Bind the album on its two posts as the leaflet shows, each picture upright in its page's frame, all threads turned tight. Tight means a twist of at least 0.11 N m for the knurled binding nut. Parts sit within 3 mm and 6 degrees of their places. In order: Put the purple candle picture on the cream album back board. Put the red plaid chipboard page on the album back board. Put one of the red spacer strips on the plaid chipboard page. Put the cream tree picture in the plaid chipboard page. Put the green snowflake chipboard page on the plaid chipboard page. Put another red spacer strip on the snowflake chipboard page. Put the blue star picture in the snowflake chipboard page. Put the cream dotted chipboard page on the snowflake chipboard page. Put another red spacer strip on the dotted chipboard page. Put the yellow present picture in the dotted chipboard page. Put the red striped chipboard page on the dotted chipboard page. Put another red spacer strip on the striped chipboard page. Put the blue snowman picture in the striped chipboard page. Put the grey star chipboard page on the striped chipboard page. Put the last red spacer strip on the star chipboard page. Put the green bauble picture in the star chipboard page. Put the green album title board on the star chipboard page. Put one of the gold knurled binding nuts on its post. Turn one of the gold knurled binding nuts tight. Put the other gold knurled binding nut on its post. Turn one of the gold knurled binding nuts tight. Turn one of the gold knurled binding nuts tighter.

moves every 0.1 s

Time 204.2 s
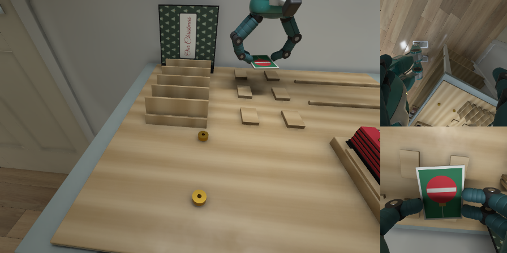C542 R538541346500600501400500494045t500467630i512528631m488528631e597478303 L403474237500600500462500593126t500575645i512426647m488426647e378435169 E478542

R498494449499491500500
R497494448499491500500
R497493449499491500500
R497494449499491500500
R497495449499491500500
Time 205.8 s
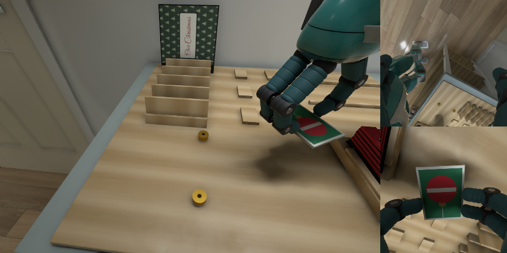C542 R536540294500600500407500462045t500467630i512528631m488528631e611476295 L403474237500600500462500593126t500575645i512426647m488426647e378435169 E478542

B502498486
B503496471
R500501501 B505494457
B506492445
B507490435
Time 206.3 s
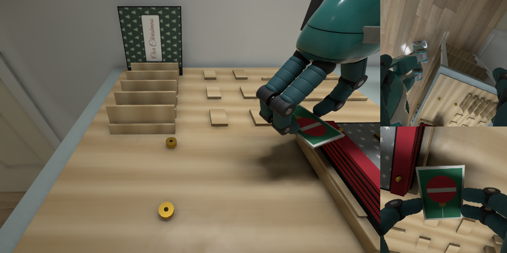C543 R542541294500600500406500465045t500467630i512528631m488528631e614477295 L408475241500600500465500594126t500575645i512426647m488426647e381435170 E478542

B507489430
B507489428
B507490430
B506490435
B506492444
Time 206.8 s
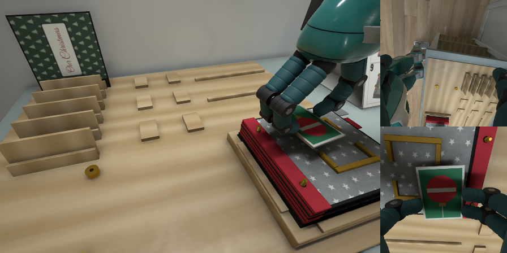C542 R541536299500600500407500464045t500467630i512528631m488528631e614472300 L407470245500600500464500593126t500575645i512426647m488426647e381430174 E478542

B505494455
B503495469
B501497484
hold
hold
